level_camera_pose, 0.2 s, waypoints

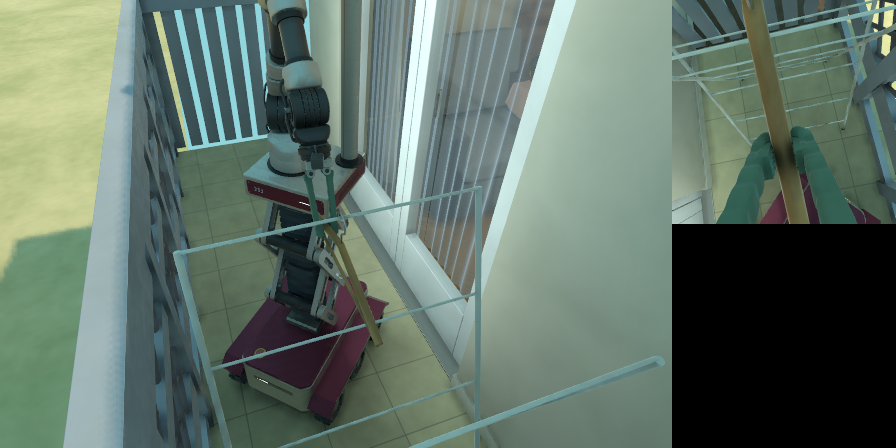R -21 622 735, 13 91 -39, -95 0 -32, 11. Camera 1807, 0 64 77, 100 0 0
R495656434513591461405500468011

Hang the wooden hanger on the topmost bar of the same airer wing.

R495655434513592462405500468059
